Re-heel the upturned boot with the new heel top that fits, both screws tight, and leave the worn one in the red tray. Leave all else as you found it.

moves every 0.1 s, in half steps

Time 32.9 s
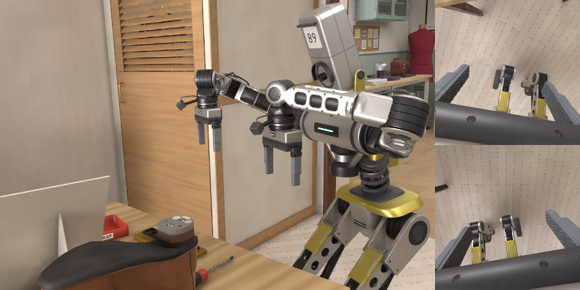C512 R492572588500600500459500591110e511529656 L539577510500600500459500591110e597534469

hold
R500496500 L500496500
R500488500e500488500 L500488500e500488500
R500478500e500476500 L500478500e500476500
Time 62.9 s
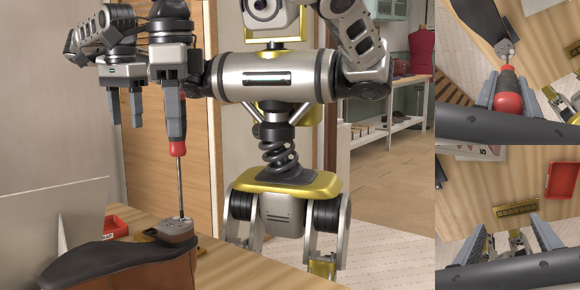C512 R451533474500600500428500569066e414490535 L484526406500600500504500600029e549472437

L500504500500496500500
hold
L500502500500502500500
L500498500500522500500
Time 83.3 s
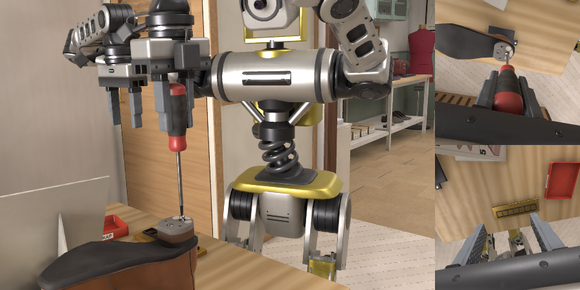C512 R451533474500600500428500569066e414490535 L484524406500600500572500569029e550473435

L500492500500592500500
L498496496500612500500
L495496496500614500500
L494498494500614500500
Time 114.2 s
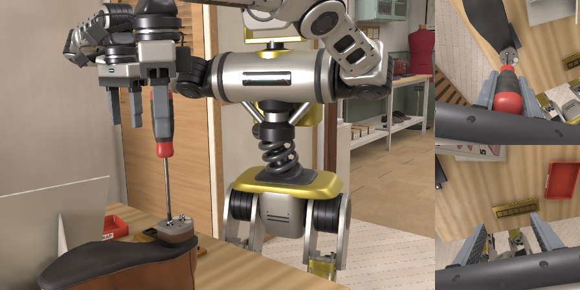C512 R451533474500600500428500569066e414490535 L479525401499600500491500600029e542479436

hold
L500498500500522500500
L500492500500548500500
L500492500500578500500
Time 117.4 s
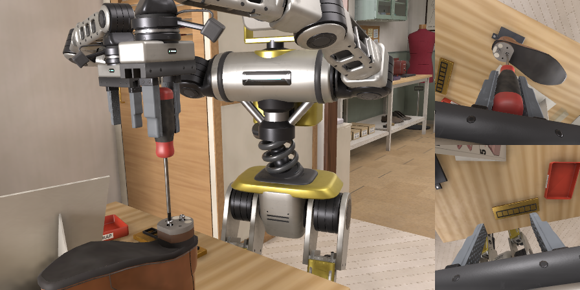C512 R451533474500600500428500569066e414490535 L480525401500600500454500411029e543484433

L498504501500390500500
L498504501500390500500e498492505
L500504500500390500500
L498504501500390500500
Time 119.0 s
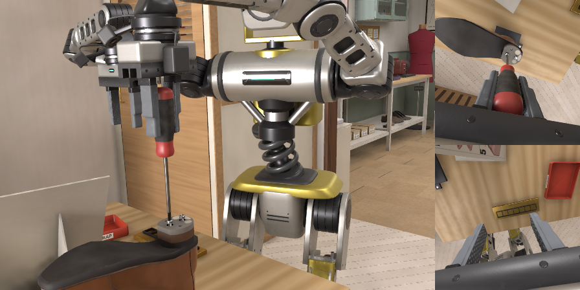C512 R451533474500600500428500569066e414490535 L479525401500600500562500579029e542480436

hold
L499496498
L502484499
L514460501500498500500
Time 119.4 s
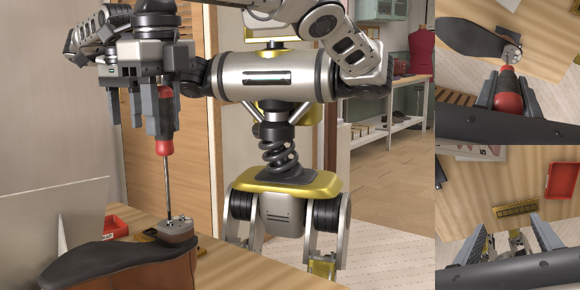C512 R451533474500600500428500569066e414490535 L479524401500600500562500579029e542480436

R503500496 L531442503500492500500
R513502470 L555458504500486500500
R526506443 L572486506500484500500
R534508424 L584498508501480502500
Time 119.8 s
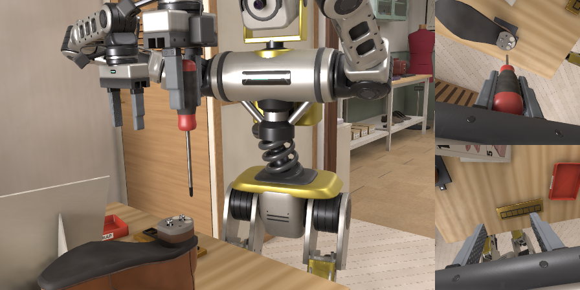C512 R453534467500600500428500569066e415488528 L490516402500600500554500584029e555470434

R536510416e526472415 L594498510503478501500e607454491
R538510411 L601498513502476499500e605462499
R538508408 L603498512501474497500e604472502
R540510407 L602498510502476499500e601480509
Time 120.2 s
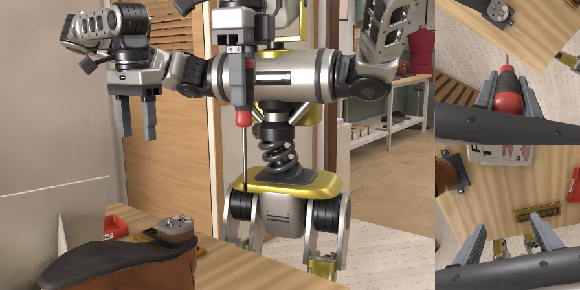C512 R462536448500600501428500569066e422483508 L512515405499600500538500593029e579462433

R538514408498500501500 L602498510502476499500
R538516411 L604498511499474498500
R538518411 L604498511499474498500e599504514
R537522409 L603498509502476499500e600524507
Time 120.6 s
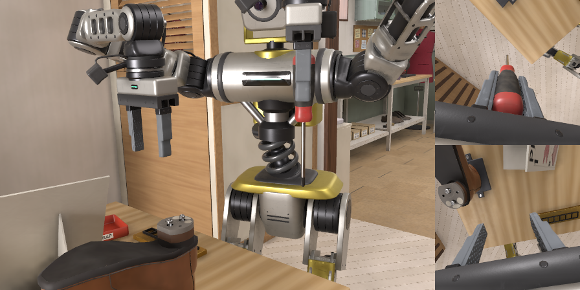C512 R471539428500600501428499569066e433484490 L534515408499600499519501598029e601460437

R537526409 L602498508502476499500e599540502
R535528410 L582500508501480497500e578536505
R532530414 L541500505501490497500
R526536431
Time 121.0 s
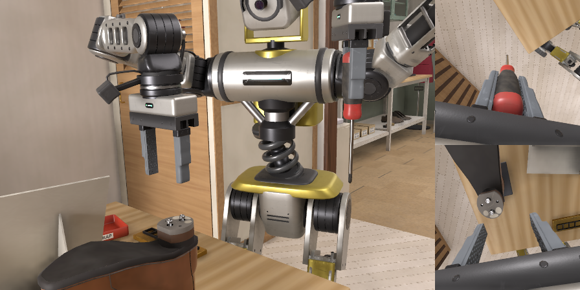C512 R479545409500600501428500569066e449489474 L551515410499600500506500600029e617467438

R514546458 L499498498
R506542481
R499522494
R499506498
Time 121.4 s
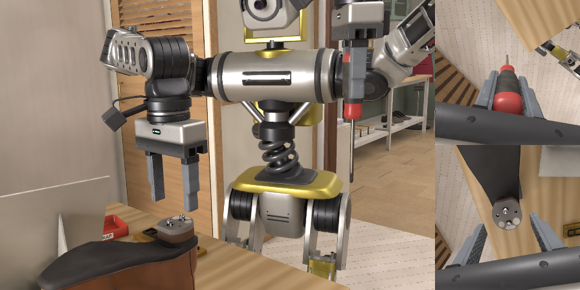C512 R481553403500600500428500569066e454495470 L551515410500600500506500600029e617467438

hold
hold
R500518500
R500534500
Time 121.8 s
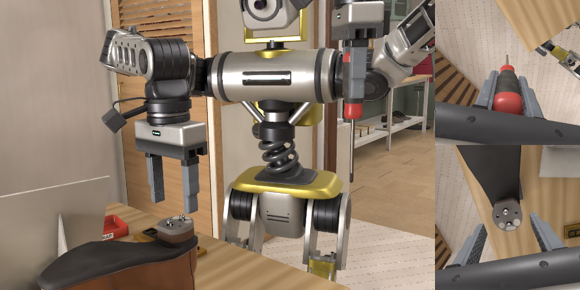C512 R481554403500600500428500569066e454495470 L551515409499600500506500600029e617467438

R500540500
R500532500
R500520500
R499508498
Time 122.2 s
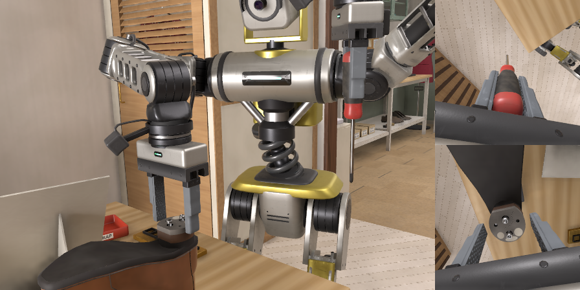C512 R481561403500600500428500569066e453499469 L551515409500600500506500600029e617467438

hold
R500502500
R501500502500500500492
hold
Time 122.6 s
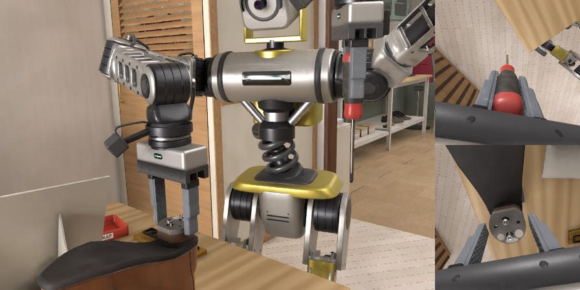C512 R481562403500600500428500569058e453499469 L551515409500600500506500600029e617467438

R500500500500500500492
hold
R500500500500500500492
hold
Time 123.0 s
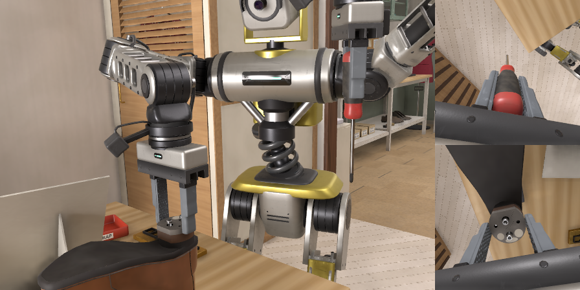C512 R481562403500600500428500569051e453499469 L551515409500600500506500600029e617467438

R500496500
R500478500
R499458503
R494444517
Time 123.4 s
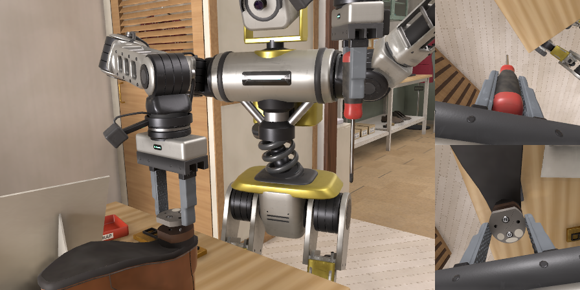C512 R481557403500600500428500569051e453497469 L551515409500600500506500600029e617467438

R489444538500502500500
R481464565500504500500e445460546
R474488590502504499500e429466562
R471498600502504499500
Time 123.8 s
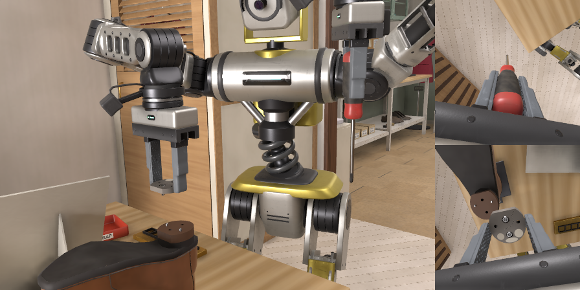C512 R477549416500600499429500571051e442489479 L551515409499600500506500600029e617467438

R470500603502506499500
R470502603502506499500
R469504601502504499500
R466510596503504501500
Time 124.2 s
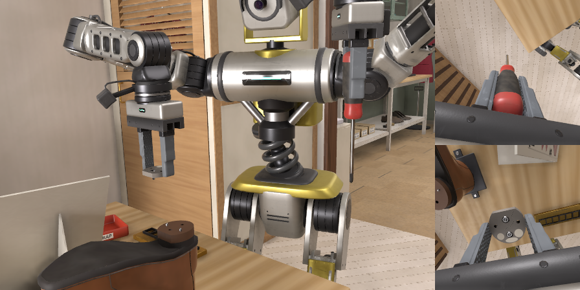C512 R470549439500600499432501573051e427486496 L551515409499600500506500600029e617467438

R462520592503506501500
R456530586502506499500e457516583
R450538583500504500500e461522587
R447544577500504500500
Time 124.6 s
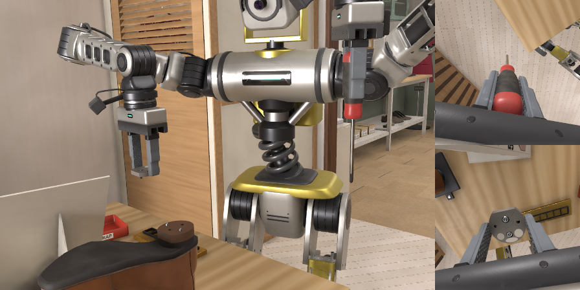C512 R461555458500600499435501576051e417490515 L551515409499600500506500600029e617467438

R445548574503506501500
R444552572503506501500
R445552574500504500500
R445550574500504500500
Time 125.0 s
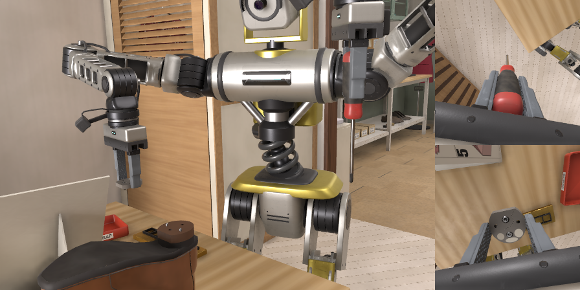C512 R448567474500600500438501578051e411500536 L551515409499600500506500600029e617467438

R445550574501504502500
R444550572501506502500
R445550574
R445550574500504500500
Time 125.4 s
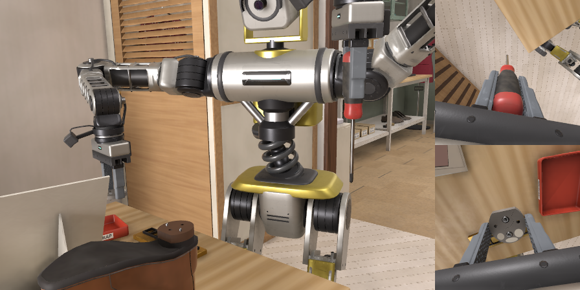C512 R436578490500600500441500580051e414512559 L551515409499600500506500600029e617467438

R445550574501506502500
R444550572501506502500
R444550572500504500500
R444550572500504500500
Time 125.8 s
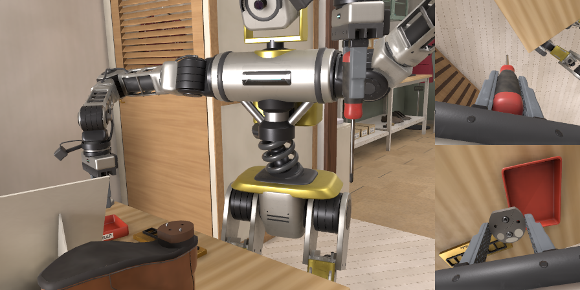C512 R423589506500600500444501583051e424518577 L551515409499600500506500600029e617467438

R446548568501506502500e540516549
R469530542
R491508512
hold
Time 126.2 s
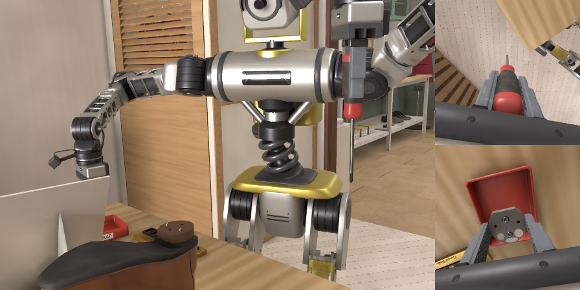C512 R416596516500600500446500584051e429520584 L551515410500600500506500600029e617467438

R500498500
hold
hold
hold
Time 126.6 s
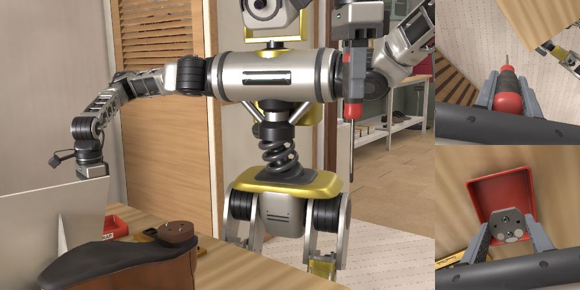C512 R416596516500600500446500584051e429520584 L551515409500600500506500600029e617467438

R501528497e486486487
R500556496e471476468
R500562496e468476463
R501554497e475486466
